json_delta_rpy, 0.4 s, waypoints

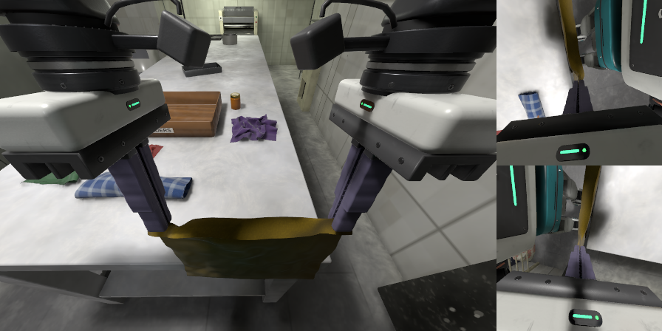R 261 -129 214, -20 0 -98, 98 0 -20, 2. L 261 124 215, -21 0 -98, -98 0 21, 2. Base. Head 0 45. Camera 151 0 427, 71 0 -71, 0 -100 0

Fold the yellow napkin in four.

{"right": {"position": {"x": 39.2, "y": 0.1, "z": -7.8}, "rotation": {"roll": 0.0, "pitch": -6.2, "yaw": 0.0}, "grip": 0.04}, "left": {"position": {"x": 38.6, "y": 0.1, "z": -7.3}, "rotation": {"roll": 0.0, "pitch": -6.2, "yaw": 0.0}, "grip": 0.04}, "head": {"pan": -0.1, "tilt": 0.0}}
